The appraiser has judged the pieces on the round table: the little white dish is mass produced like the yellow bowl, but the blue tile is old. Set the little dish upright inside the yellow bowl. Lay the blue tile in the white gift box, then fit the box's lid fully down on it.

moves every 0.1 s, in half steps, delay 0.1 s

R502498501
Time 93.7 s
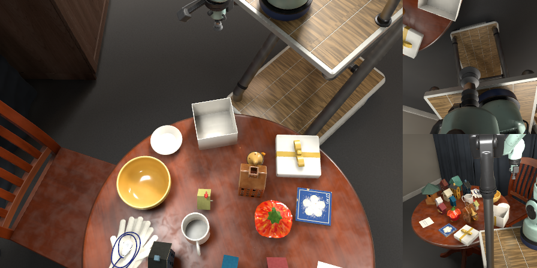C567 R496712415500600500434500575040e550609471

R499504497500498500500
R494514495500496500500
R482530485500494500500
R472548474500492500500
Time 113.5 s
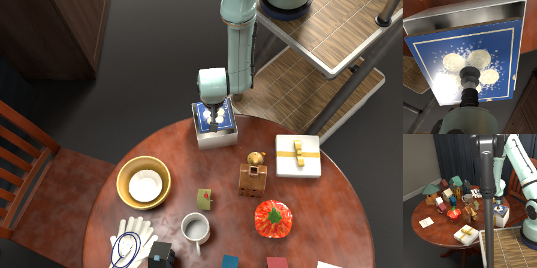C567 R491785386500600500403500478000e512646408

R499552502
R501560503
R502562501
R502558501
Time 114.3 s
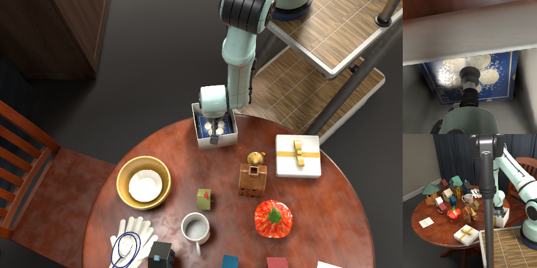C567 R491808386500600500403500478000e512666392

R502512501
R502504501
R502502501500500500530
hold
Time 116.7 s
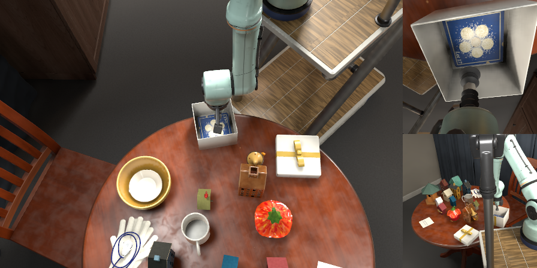C567 R495785384500600500402500478040e516645406

R600492473
R600496473500502500500
R600502473
R600504473500502500500
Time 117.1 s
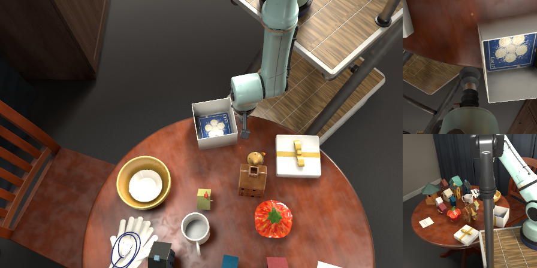C567 R516783378500600500402500480040e533643401

R600506473
R598508472498502499500
R597512474
R597516474500502500500
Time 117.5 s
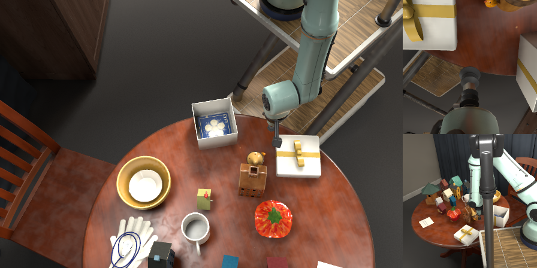C567 R538785372500600500402500481040e551645397

R596520473
R590524477500502500500
R567532484
R542538490
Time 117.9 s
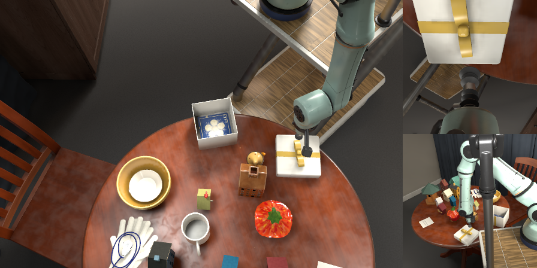C567 R559789366500600500402500482040e567650394

R520534496498502499500
R506524501
R499512502
hold
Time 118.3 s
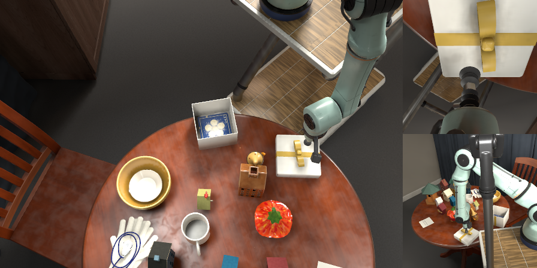C567 R564797364500600500401500483040e573657390

hold
R501498503
hold
R499502502
R500510500
R500520500500500500460
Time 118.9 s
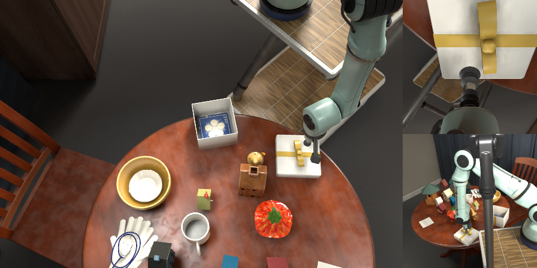C567 R564798364500600500401500483040e573658390

R499532502
R499534502
R499528502
R499520502
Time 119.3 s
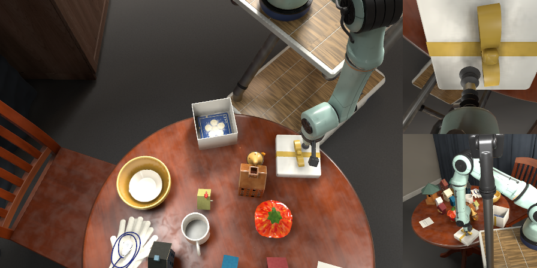C567 R564804364500600500401500483000e574664387

R501514503
R502508501
hold
hold
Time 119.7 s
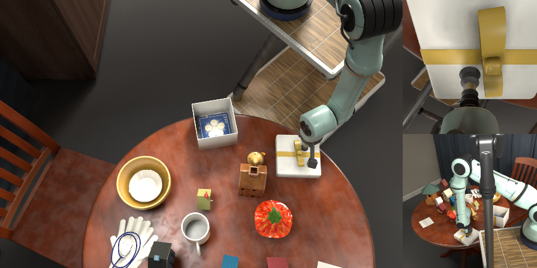C567 R564808364500600500401500483000e575667385

R500496500
R500486500
R501470503
R501458503
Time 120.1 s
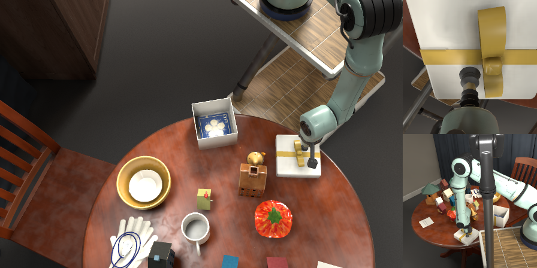C567 R564807364500600500401500483000e575666386

R501452503
R500454500
R500466500
R500478500
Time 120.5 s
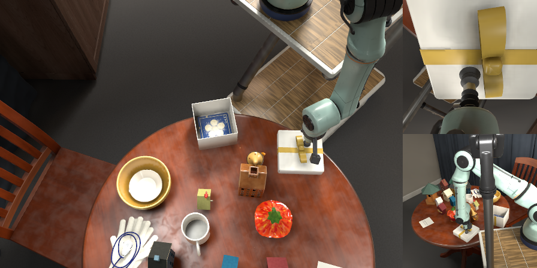C567 R564797364500600500401500483000e573658390

hold
R501496503
hold
hold
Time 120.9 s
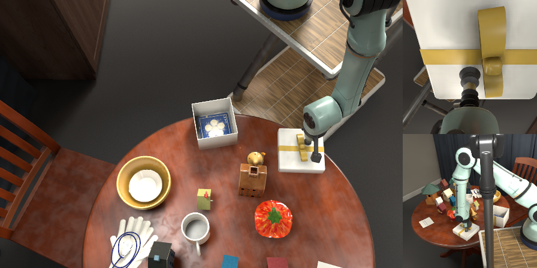C567 R564795364500600500401500483000e572655391

R500486500
R500470500500498500500
R499446502e480454528
R497424507500498500500e471438544
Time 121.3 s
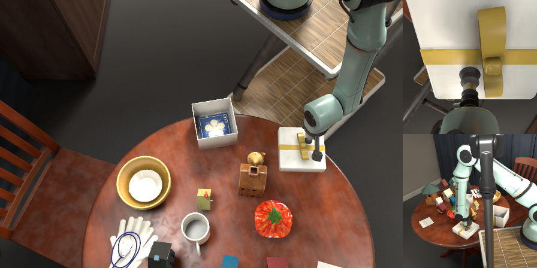C567 R564790364500600500402500483000e571653393

R487412514500496500500e464428556
R477410522500496500500e458428562
R457420536502494501500e452434562
R440438545502494501500e448446556
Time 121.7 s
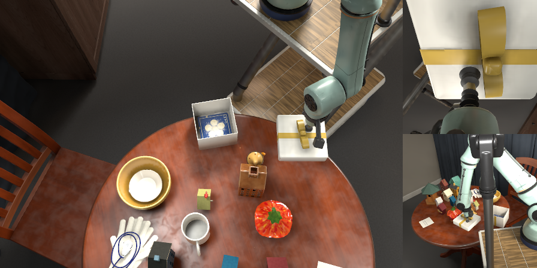C567 R560771367500600499402500480000e564638405

R424460547500494500500e444460545
R416476545500494500500
R410488543500494500500
R406498538499494502500
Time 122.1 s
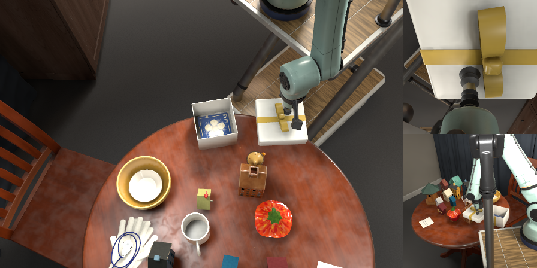C567 R543763378500600500403500475000e552628415

R404506533
R404510529502496501500
R404516527500494500500
R406520528499494502500
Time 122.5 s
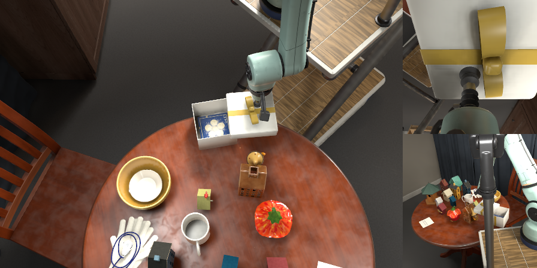C567 R521765385500600500404500471000e538628417

R408526528499494502500
R413534526500494500500
R429540525500494500500
R449542521499494502500
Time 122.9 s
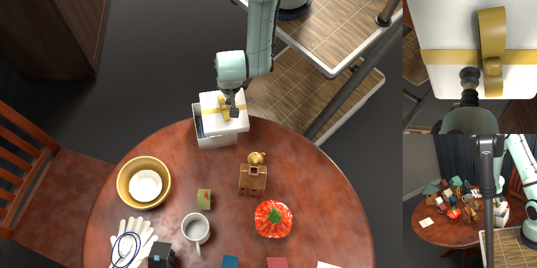C567 R501772391500600500406500467000e523633416

R470534513499494502500
R489524506
hold
R502502501
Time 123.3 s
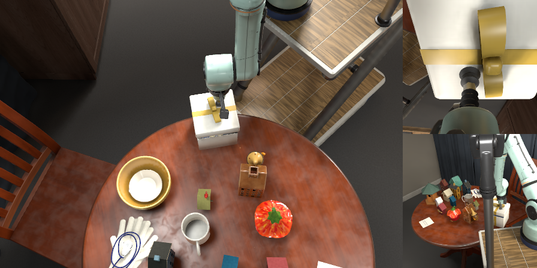C567 R495780393500600500407500464000e517639412

hold
hold
R500504500
R499512497500498500500
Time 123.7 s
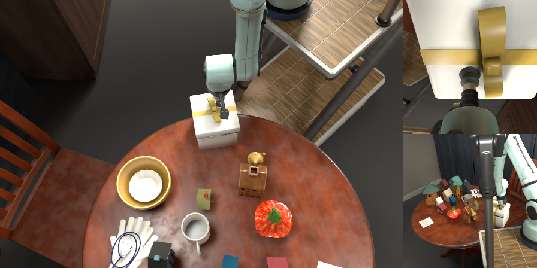C567 R495780393500600500407500464000e517640411

R499518497
R500520500
R502520501
R502520501
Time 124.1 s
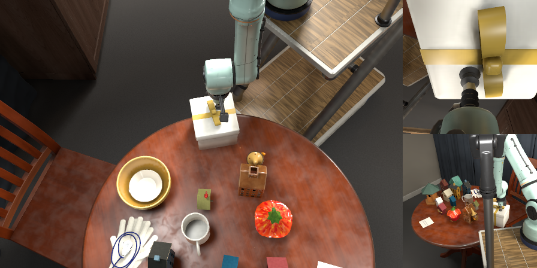C567 R495784393500600500407500463000e517643408

R500520500
R499520502
R502518501
R502514501
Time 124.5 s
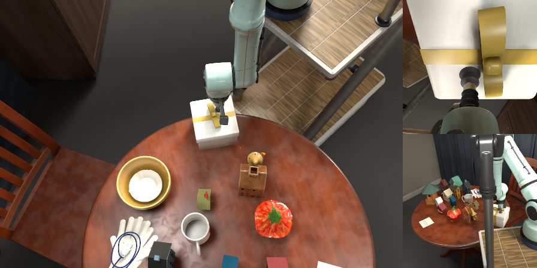C567 R495789393500600500407500463000e517647403

hold
hold
hold
R501502503500500500530
hold
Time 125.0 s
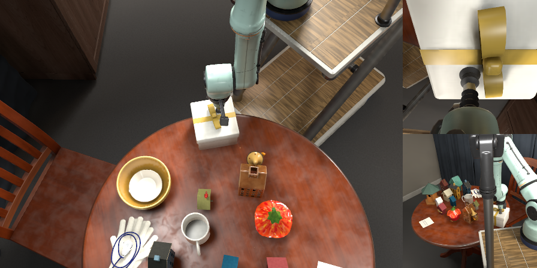C567 R495790393500600500407500463000e517649402

R500500500
hold
hold
hold
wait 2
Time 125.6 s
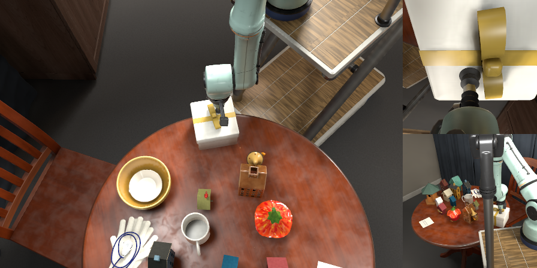C567 R495791392500600500407500463040e517649402

R501492503
R501484503
R502470501
R502448501
R503428503
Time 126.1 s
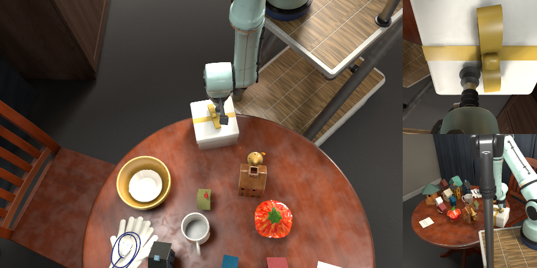C567 R495787393500600500407500463040e517646405

R504416506
R507412510
R511410514
R514420517
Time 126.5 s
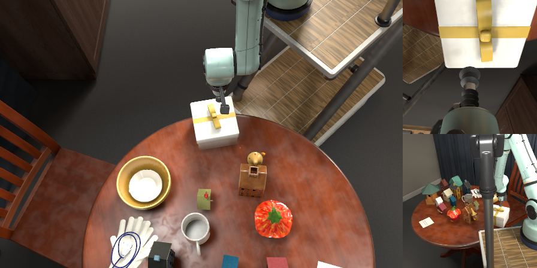C567 R496770394500600500407499463040e518632421

R513434519
R510452516
R509470513
R506484507
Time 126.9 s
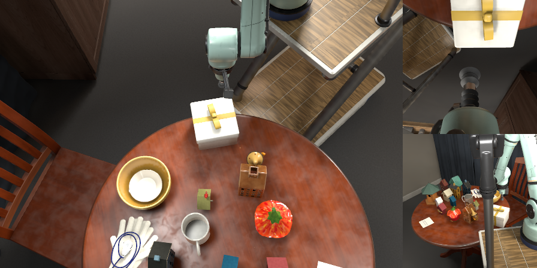C567 R498755397499600500407499463040e522622435

R503492503
hold
hold
hold
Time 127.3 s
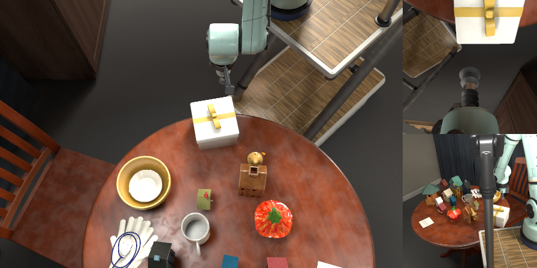C567 R499753398500600500407500463040e523621438

hold
hold
hold
hold
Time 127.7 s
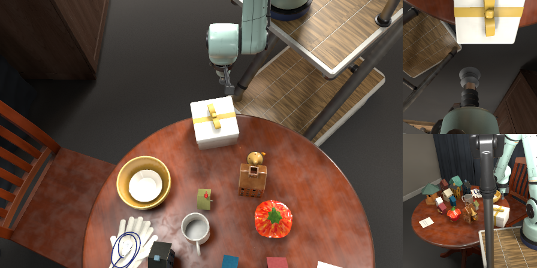C567 R499753398500600500407500463040e522621438

hold
hold
hold
hold
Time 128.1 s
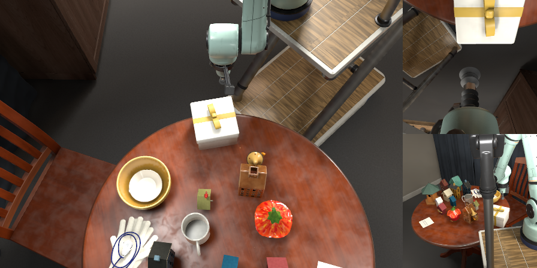C567 R499753398500600500407500463040e522621438

done
